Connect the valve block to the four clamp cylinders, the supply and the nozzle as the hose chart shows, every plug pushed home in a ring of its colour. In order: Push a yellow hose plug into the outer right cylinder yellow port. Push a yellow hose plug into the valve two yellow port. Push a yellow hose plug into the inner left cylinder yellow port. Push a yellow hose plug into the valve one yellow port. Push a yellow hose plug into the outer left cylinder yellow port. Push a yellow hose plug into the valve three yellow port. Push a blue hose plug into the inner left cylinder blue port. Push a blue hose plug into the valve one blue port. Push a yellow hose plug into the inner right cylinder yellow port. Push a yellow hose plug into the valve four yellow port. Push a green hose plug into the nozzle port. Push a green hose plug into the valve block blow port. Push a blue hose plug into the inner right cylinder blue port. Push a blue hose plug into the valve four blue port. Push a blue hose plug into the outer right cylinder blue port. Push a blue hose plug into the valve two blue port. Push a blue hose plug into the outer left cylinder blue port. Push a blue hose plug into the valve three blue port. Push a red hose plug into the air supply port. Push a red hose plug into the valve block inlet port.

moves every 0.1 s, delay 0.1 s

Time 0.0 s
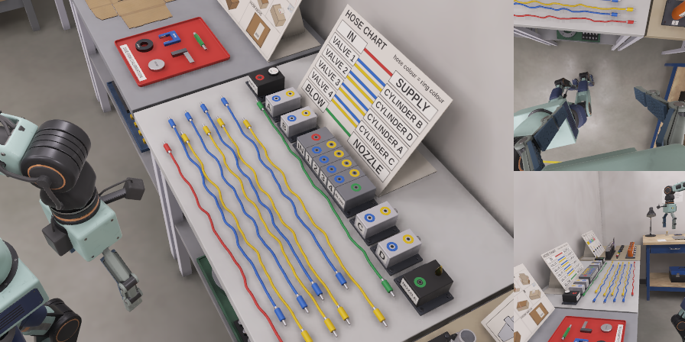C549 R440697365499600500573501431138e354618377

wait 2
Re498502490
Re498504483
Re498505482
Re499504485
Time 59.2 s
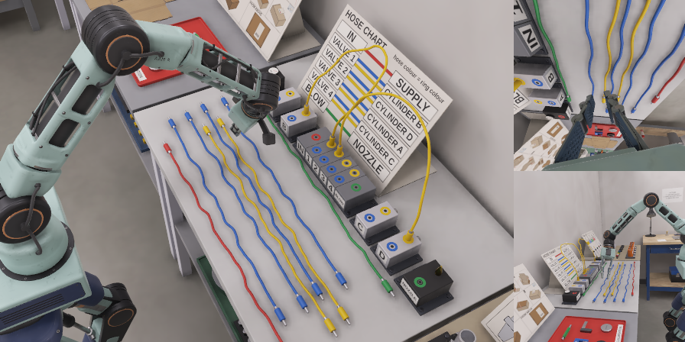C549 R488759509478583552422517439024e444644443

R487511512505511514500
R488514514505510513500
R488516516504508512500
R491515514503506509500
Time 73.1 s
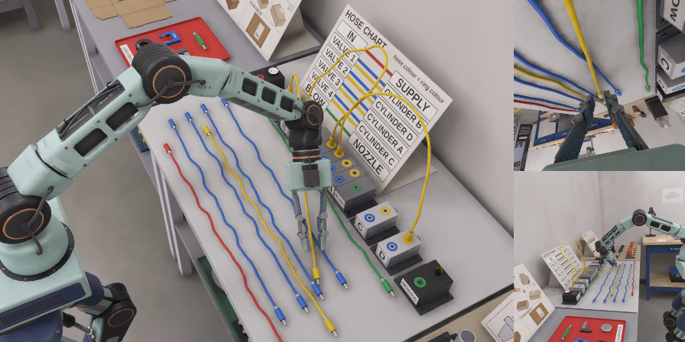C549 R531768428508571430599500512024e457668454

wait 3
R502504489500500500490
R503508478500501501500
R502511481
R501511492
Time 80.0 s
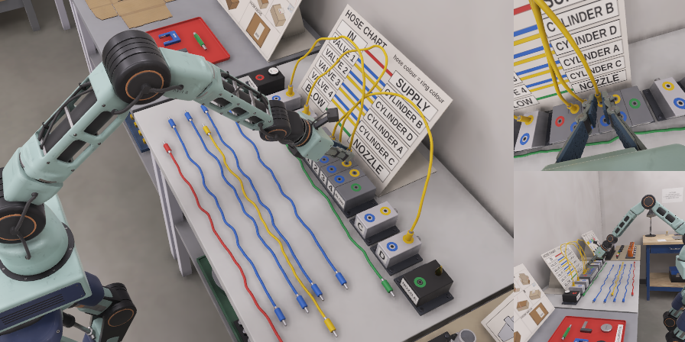C549 R552756484563571533546500411012e452645430

hold
hold
hold
hold
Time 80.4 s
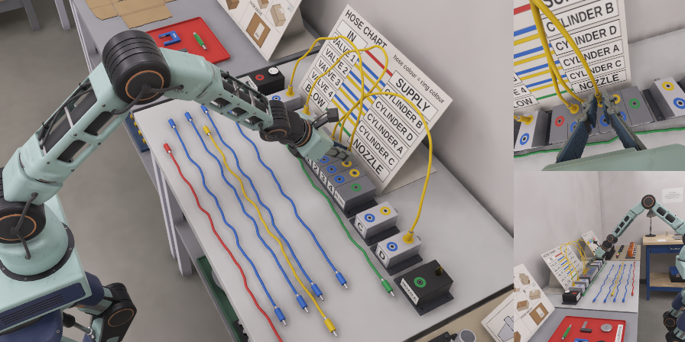C549 R552756484563571533546500411012e452645430

hold
R500503500
R500505501
R500506501
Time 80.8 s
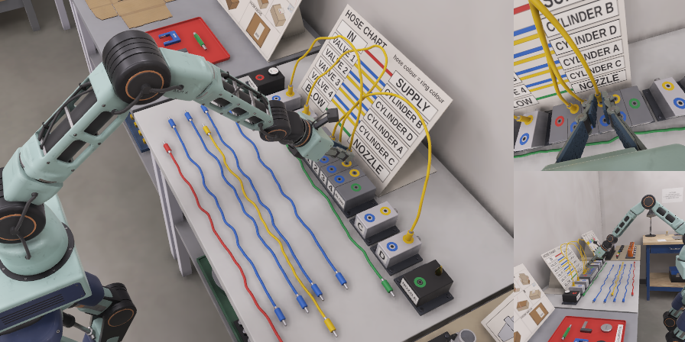C549 R552756484563571533546500411012e453646430

R500506500
R499505500
R499506499500500501500
R499507500
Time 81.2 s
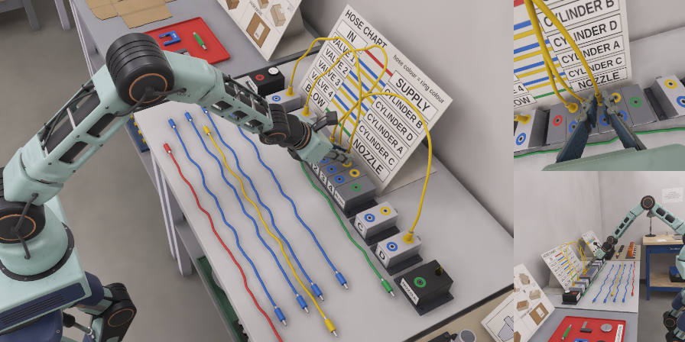C549 R552758484563570533546500411012e454647430

R499507500
R499507500
hold
hold
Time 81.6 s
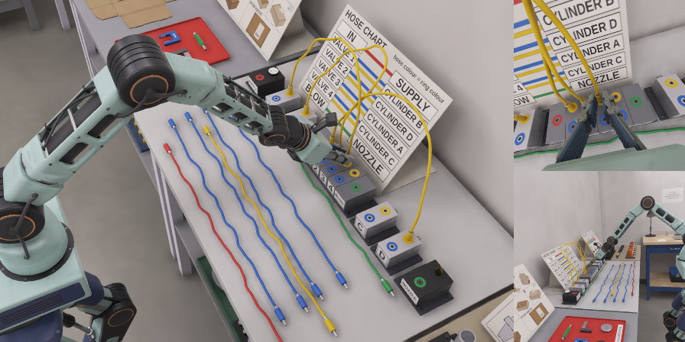C549 R552759484563570533546500411012e454647429

hold
R499508499499500502500
R498513499499500504500
R498515499498500504500
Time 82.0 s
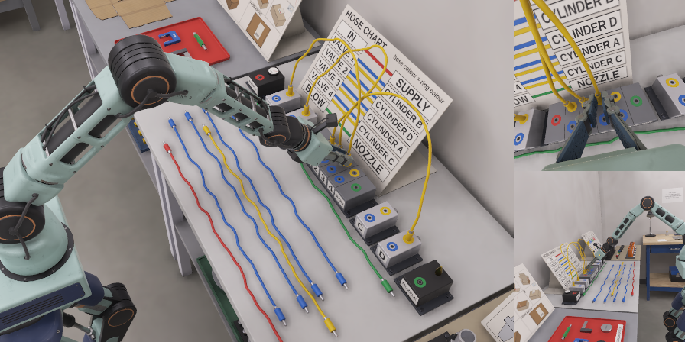C549 R552760484563571533546500411012e455648430

R497517499
R497518499499500502500
R497516498500500502500
R498507499500500502500
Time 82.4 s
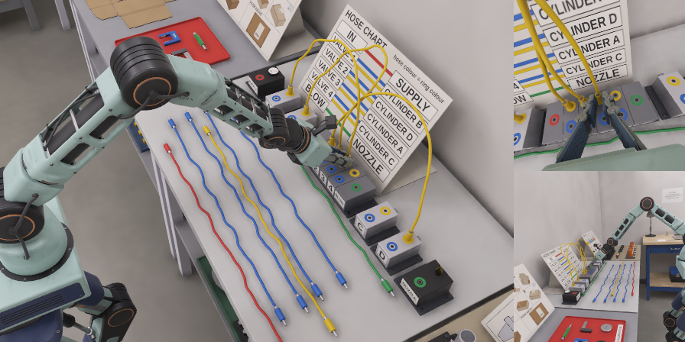C549 R552761484563570533546501411012e456649429

R499502500
R500499500499500501500
R500498500
hold
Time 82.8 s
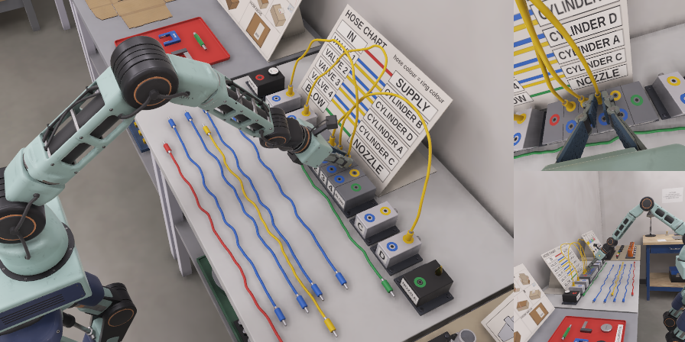C549 R552761484563571533546500411012e455648430

hold
hold
R500498500501500500512
hold
hold
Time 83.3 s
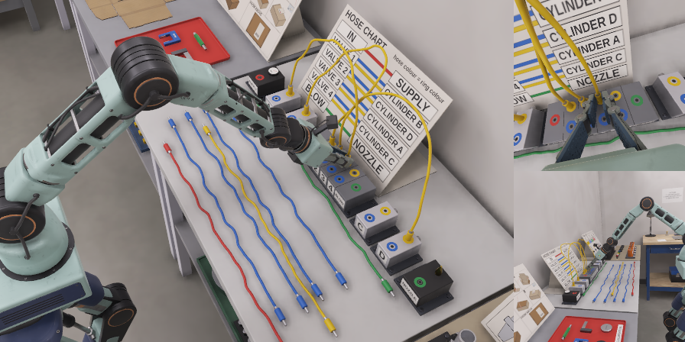C549 R552761484562571533546501411017e455648429

hold
R495498497
R485494492500501501500
R474490487501502503500
